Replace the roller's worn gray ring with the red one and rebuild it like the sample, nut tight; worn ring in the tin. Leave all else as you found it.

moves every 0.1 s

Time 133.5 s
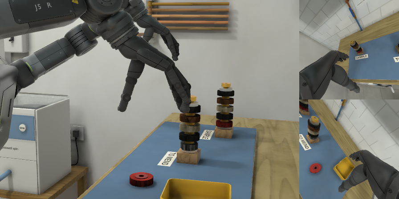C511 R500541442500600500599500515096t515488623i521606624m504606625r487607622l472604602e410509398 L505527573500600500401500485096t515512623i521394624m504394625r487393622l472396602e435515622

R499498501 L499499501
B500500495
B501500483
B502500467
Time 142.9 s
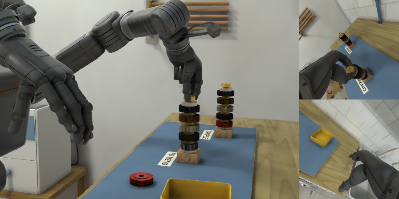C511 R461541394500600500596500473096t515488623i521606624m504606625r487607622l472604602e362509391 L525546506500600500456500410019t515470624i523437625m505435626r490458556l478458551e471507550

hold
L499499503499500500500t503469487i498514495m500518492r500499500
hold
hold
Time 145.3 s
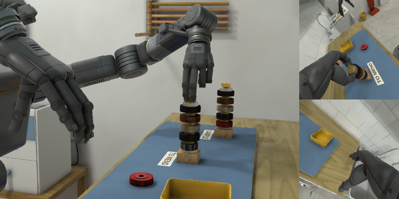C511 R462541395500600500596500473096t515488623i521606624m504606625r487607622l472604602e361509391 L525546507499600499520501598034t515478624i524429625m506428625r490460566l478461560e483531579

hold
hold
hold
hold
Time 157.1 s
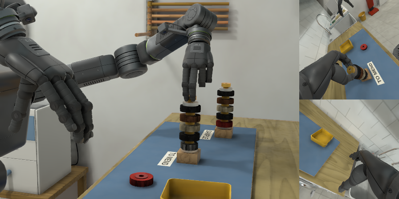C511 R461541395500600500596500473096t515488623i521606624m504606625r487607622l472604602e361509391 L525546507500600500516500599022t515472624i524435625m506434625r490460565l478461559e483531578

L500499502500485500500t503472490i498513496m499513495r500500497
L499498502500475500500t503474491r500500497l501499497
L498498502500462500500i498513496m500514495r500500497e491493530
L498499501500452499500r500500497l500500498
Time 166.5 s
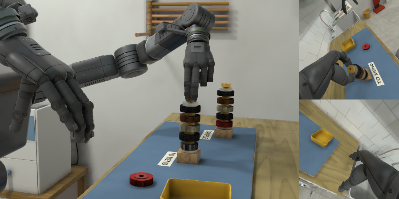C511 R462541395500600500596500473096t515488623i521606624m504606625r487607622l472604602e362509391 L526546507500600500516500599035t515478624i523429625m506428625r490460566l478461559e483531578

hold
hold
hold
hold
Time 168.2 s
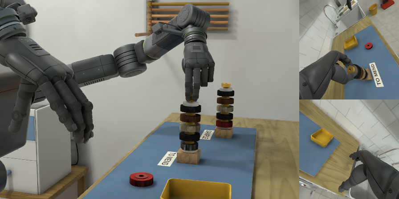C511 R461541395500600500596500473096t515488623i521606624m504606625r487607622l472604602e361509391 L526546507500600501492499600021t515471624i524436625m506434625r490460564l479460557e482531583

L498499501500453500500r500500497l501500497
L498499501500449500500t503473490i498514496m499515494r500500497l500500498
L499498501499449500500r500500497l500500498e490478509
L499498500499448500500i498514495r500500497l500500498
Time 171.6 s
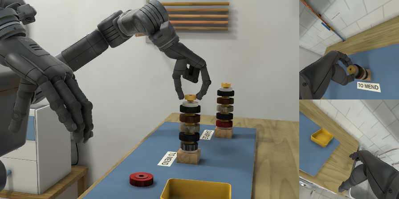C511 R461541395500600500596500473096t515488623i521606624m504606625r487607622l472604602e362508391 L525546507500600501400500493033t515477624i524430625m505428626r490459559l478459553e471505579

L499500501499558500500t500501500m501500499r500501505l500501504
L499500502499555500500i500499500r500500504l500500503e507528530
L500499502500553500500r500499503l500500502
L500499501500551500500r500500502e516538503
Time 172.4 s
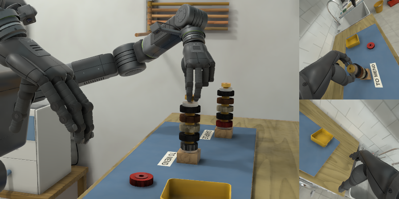C511 R462541395500600500596500473096t515488623i521606624m504606625r487607622l472604602e361509391 L526546507500600500501500600035t515478624i524429625m506428625r490460566l479461559e482530582

L498499500499523500500l500500501
L498499501500506499500
hold
hold
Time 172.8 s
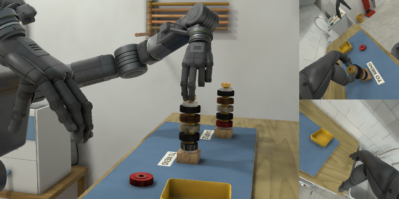C511 R461541395500600500596500473096t515488623i521606624m504606625r487607622l472604602e361509391 L525546507500600500522500597035t515478624i524429625m506428625r490460566l479461560e483531577

hold
L500499501500499500500t500498500i500502500m500502500
L500499501500498500500t500495500i500505500m500504500
L499499502500497500500t500495500m500504500
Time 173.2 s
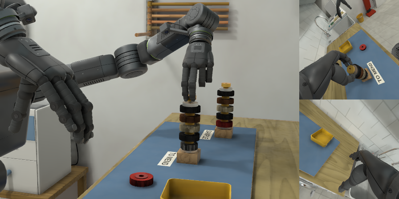C511 R461541395500600500596500473096t515488623i521606624m504606625r487607622l472604602e361509391 L526546507500600500521500598031t515476624i524431625m506430625r490460566l479461560e483530577

L499499502500497500500t500495500i499505500m500504500
L499499502500497500500t500496500i499505500m500504500
L499499501500495500500t500501500i499500500m500504500
L499499501500487500500t501495499i500502500m500501500
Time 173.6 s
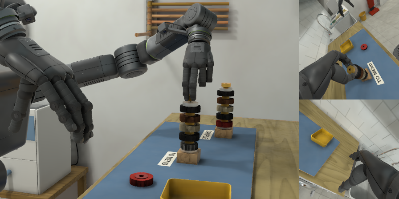C511 R461541395500600500596500473096t515488623i521606624m504606625r487607622l472604602e361509391 L525546507500600500515500599024t515474625i524434626m506434625r490460566l479461560e483531578

L499499501500477500500t502483496i499507498m500505498r500500498l500500498
L499499502500464499500t503474491i499513496m499509496r500500497e493493528
L499498502500453499500t503477492m499510496l501500497
L498498501499449500500t504476491i498514495m499511495r500500497
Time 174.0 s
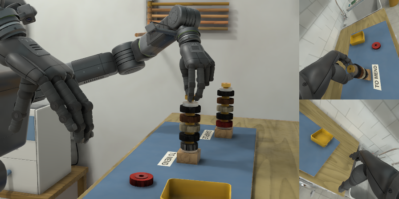C511 R461541395500600500596500473096t515488623i521606624m504606625r487607622l472604602e361509391 L526546507500600501465499594020t514470624i524434626m506435625r490460563l479461557e480528589

L498498500499448500500t504475491i497515495m500512495r500500497l501499498e490479509
L499498500500448500500l500500498
L499498500500446500500r500500497l500500498
L499498500499444500500e496473471
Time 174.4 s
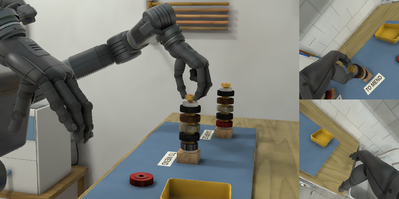C511 R461541395500600500596500473096t515488623i521606624m504606625r487607622l472604602e361509391 L525546507500600501409499541020t514470624i524434625m506435625r490460560l479460555e476519589

L500498500499442500500i498515495r500499497l500499498
L500498500500441500500
L500497500500440500500e494480442
L500496500500441500500t505475490r500499498l500499498e486476437
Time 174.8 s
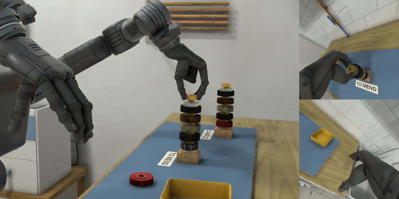C511 R461541395500600500596500473096t515488623i521606624m504606625r487607622l472604602e362509391 L526546507500600500410500456020t514470624i524435625m506435625r490459558l478459553e475509569

L499496501500440500500e484484433
L498495501500452500500e488497445
L498495501500476500500r499498499e494502470
hold
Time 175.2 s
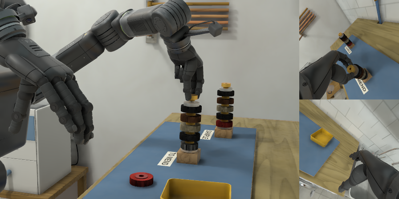C511 R462541394500600500596500473096t515488623i521606624m504606625r487607622l472604602e361509391 L526546506500600500456500410020t515470624i524434625m506435625r490458556l478458551e470506549

hold
hold
hold
hold
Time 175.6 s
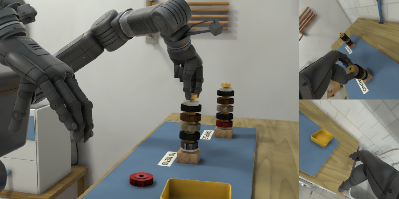C511 R461541395500600500596500473096t515488623i521606624m504606625r487607622l472604602e361509391 L525545506500600500457500410020t515470624i524434625m506436625r490457556l478458551e470506549

hold
L499499502500504500500t502487496i498508498m500505498
L499501502500509500500t501500500i500500501m500501500
L499500502500515500500t500501500i500499500m500499500
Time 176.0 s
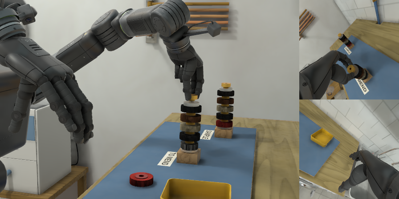C511 R461541395500600500596500473096t515488623i521606624m504606625r487607622l472604602e361509391 L526546506500600500451500413022t516471624i524433626m506435625r490457556l478458551e470505551

L499499501500523500500t499501500i500499500m500498500
L499500502500538500500t499501500i500498499m500497500
L499500502500551500500t499502500i500498500m500497500e501495552
L499499502499558500500t500506500i500496499m500495500r500502504l501502502
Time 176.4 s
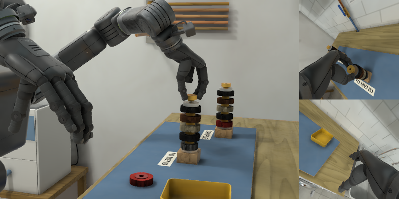C511 R461541394500600500596500473096t515488623i521606624m504606625r487607622l472604602e361508391 L526546507500600501413500451027t515474624i524431626m506432625r490457556l478458551e471503567

L498499502499558500500t500506500i500497500l501503503e503512555
L499500502500559500500t500503500r500502507l500502505
L499499501500558501500r500500504e507527540
L500499501499556501500r500500504l501500503
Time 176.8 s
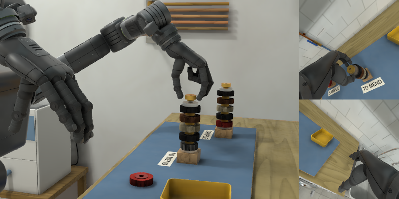C511 R461541395500600500596500473096t515488623i521606624m504606625r487607622l472604602e362509391 L525546507500600501407499536035t515478624i524428626m506428625r490459562l478461556e473511588

L500499501499553500500i499501500l501500502
L500500501499552500500r500500502e515537504
L500499501500553500500r500500502l500500502e519542487
L501501503500554500500
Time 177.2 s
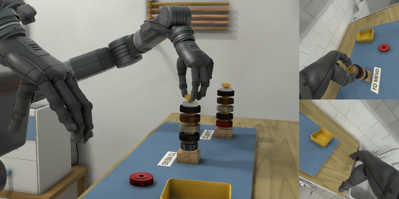C511 R461541395500600500596500473096t515488623i521606624m504606625r487607622l472604602e361509391 L525545507501600501461500592034t515478624i523429626m506428625r490459565l479461558e479526590

L500501502500555501500r500501501
L499499501500545500500
L498499500499524500500
hold
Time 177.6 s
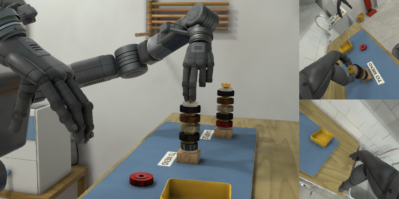C511 R461541394500600500596500473096t515488623i521606624m504606625r487607622l472604602e361509391 L526546507500600500522500598034t515478624i523429626m506428625r490460566l478461559e483531577

hold
hold
hold
L499499501501499499500t500498500i500503500m500502500
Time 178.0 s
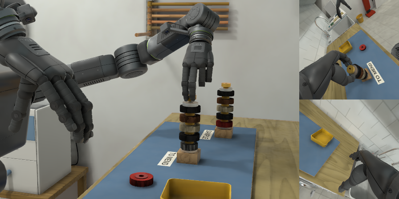C511 R461541395500600500596500473096t515488623i521606624m504606625r487607622l472604602e361509391 L526546507500600500522501598034t515478624i523429626m506428625r490460566l478461559e483530576

L499499501501498499500t500496500i500505500m500504500
L499498501500498500500t500496500i500506500m500504500
L499499501499497500500t500496500i500506500m500504500
L500499502500496500500t500496500m500504500
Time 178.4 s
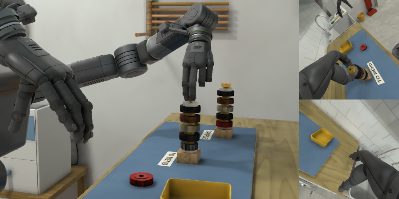C511 R461541395500600500596500473096t515488623i521606624m504606625r487607622l472604602e361509391 L525546507500600500519500598025t515474624i523435626m506433625r490460566l478461559e483530577

L500499502500495500500t500499500i500501499m500504500
L499499501500488500500t500496499i500504499m500501500
L499499501500477500500t501484496i499509498m500505498r500500498l501499498e495498522
L499499502500464499500t502479494i499510497m500508497r500500497
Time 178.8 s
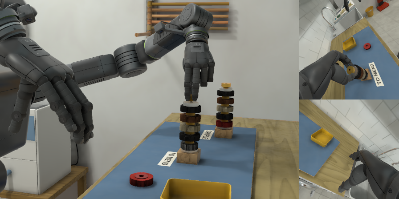C511 R461541394500600500596500473096t515488623i521606624m504606625r487607622l472604602e361509391 L526546507500600501498499600022t514473624i524437625m506434625r490460565l479461559e482530583

L498499502500453499500t503479494i498510497m500509496r500500497l501499497
L498499501499449500500t504478492i498511496m499511495r500500497e490484520
L499499500499449500500t504475491i498513496m499512495r500500497l500500498
L499499500499447500500t504474491r500500497l500500498
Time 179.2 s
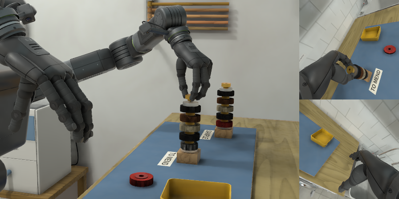C511 R461540395500600500596500473096t515488623i521606624m504606625r487607622l472604602e361508391 L525546507500600501432500573020t515471624i524437625m506435625r490460561l479460556e478524592

L499499500499445500500m500512495r500500497l500500498e494474484
L499499500500444500500i497513495r500499497l500499498
L500498500500442500500e496474459
L500498500500441500500r500499498l500499498
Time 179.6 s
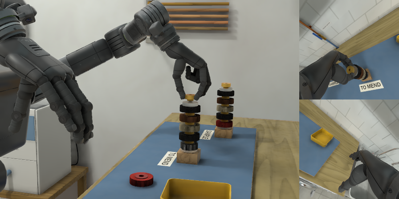C511 R461541395500600500596500473096t515488623i521606624m504606625r487607622l472604602e362509391 L525546507500600500400500498020t515471624i523437625m506435625r490459558l478459553e476513580

L499497501500441500500e494481444
L499496501500441500500e489481439
L499496501500442500500r500499499l500499499e485486435
L499495501500452499500e487496444
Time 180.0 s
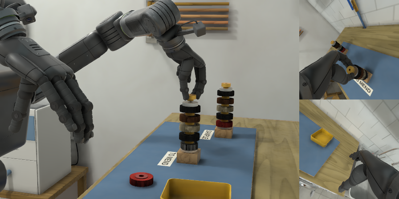C511 R461541395500600500596500473096t515488623i521606624m504606625r487607622l472604602e361508391 L526546506499600500438500421020t515471624i523437625m506435625r490459557l478458551e471506555

L498495501500475499500e493501470
hold
hold
hold
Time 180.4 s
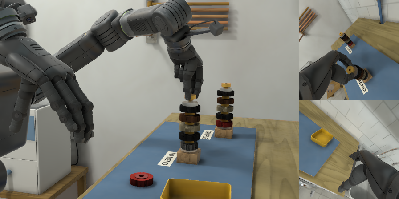C511 R461541395500600500596500473096t515488623i521606624m504606625r487607622l472604602e361509391 L526545507500600500457500410020t515471624i523437625m506435625r490458556l478458551e470506549

hold
hold
hold
L499499502500504500500t503484495i499508498m500508497r500499500
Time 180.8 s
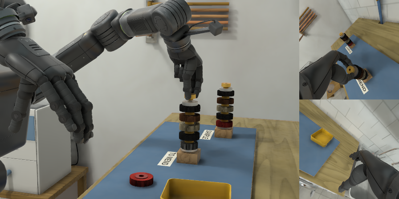C511 R461541394500600500596500473096t515488623i521606624m504606625r487607622l472604602e361509391 L526545506500600500457500410020t515471624i523437625m506435625r490458556l478458551e470506548

L499501502500509500500t500497500i500501500m500501500r500499500
L499500502500515500500t499501500i500499500m500499500r500501500
L499499501500523500500t499501500i500499500m500498500r500501500
L499500501500538500500t499501500i500498500m500498500e500492538
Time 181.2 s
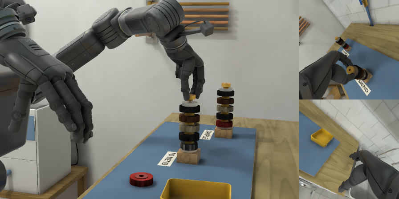C511 R461541395500600500596500473096t515488623i521606624m504606625r487607622l472604602e361509391 L525546506500600500437500422024t515473625i524435626m506433625r490458556l478458551e470504556

L499500502500552500500t499502500i500497500m500497500
L499499503500558500500t499505500i500494500m500495500r500501502l500501502e502503558
L499499502500559501500r500501504l500501503
L499499501500559501500t500503500m500498500l501502505e505520549
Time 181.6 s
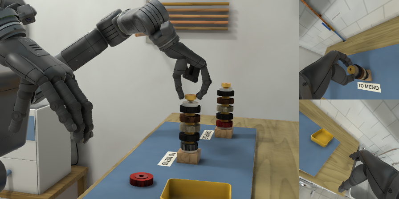C511 R461541395500600500596500473096t515488623i521606624m504606625r487607622l472604602e362509391 L525546507500600501400500493033t514478625i524430626m506428625r490459558l478459553e471505579

L499500501499558500500t501500500r500501506l501501503
L499500501499556500500m500501500l501502504
L500500502499553500500r500500504
L500499501499553500500l500501503e515536504
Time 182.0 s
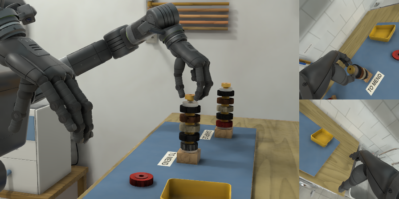C511 R461541395500600500596500473096t515488623i521606624m504606625r487607622l472604602e361509391 L525546507501600501429500570034t515478625i524429626m506428625r491460564l479461558e475517592

Re501502499 L500499501500552501500r500500502e520541488
L500500502500553501500
L500500502500555500500
L499500501499546500500
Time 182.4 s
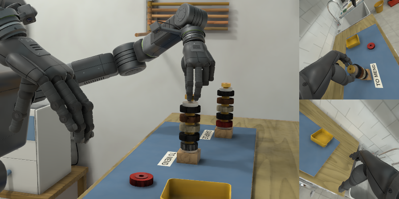C511 R462541395500600500596500473096t515488623i521606624m504606625r487607622l472604602e362509391 L526546507500600501501499600034t515478625i524429626m506429625r491460566l478461559e482530582

L498499500499524500500
hold
hold
hold
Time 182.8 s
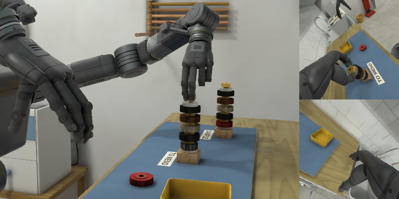C511 R461541395500600500596500473096t515488623i521606624m504606625r487607622l472604602e361509391 L525546507500600500522500598034t515478625i524429626m506429625r491460566l478461559e483530576

hold
L500499501501499500500t500497500i500503500m500502500
L500499501501498500500t500495500i500506500m500505500
L499499502500497500500t500495500i500506500m500505500
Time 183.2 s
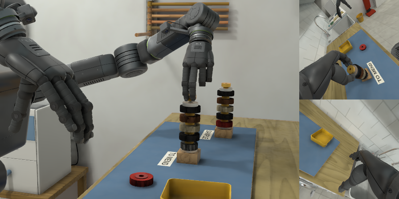C511 R461541395500600500596500473096t515488623i521606624m504606625r487607622l472604602e362509391 L526546507500600501521499598029t515475625i524432626m506431625r491460566l478461559e483530576

L499499502t500495500i500506500m500505500
L499499502500497499500t500499500i500502500m500501500
L499499501500494500500t501489497i499506498m500504498r499499499l500500499
L499499501500487500500t502478493i498511496m500508496r500500497l501500498
